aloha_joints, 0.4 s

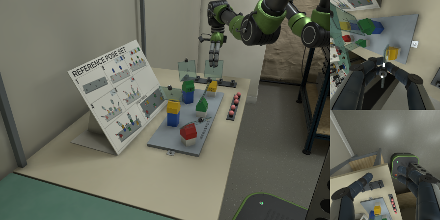R joints 41 -4 120 30 -90 142, 397 -413 181, -4 10 -99, -99 -10 3, 54, tips 0 -36 145, 12 35 146, -12 35 146. L joints -41 26 73 4 -99 148, 456 -65 148, -22 57 -79, 19 -77 -61, 0, tips 0 8 144, 12 -8 146, -12 -7 146. Torso joints 769. Base. Camera -49 1041 550, 51 -72 -47, -82 -57 0
[-0.718, 0.458, 1.273, 0.075, -1.726, 2.590, 0.00, 0.000, 0.008, 0.144, 0.012, -0.008, 0.146, -0.012, -0.007, 0.146, 0.713, -0.075, 2.088, 0.525, -1.572, 2.484, 0.43, 0.000, -0.036, 0.145, 0.012, 0.035, 0.146, -0.012, 0.035, 0.146, 0.769, 0.000, 0.000, 0.000]

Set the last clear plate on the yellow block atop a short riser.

[-0.746, 0.408, 1.318, 0.026, -1.694, 2.572, 0.00, 0.000, -0.018, 0.129, 0.012, 0.016, 0.134, -0.012, 0.018, 0.132, 0.712, -0.074, 2.086, 0.524, -1.571, 2.485, 0.43, 0.000, -0.036, 0.145, 0.012, 0.035, 0.146, -0.012, 0.035, 0.146, 0.769, 0.000, 0.000, 0.000]
